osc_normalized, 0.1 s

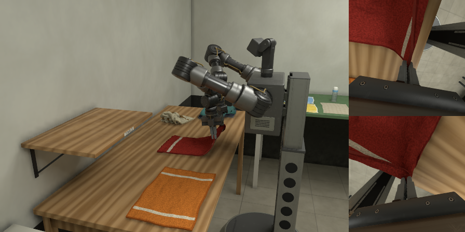R 304 -108 137, -14 0 -99, 66 -75 -9, 4. L 300 128 138, -13 -1 -99, -99 -2 13, 3. Base. Camera -24 1668 765, 32 -89 -31, -94 -34 -2

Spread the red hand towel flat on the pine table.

[-0.022, 0.004, -0.014, 0.009, 0.024, -0.005, 0.96, -0.031, 0.003, -0.014, 0.001, 0.010, 0.000, 0.91, 0.000, 0.000, 0.000]
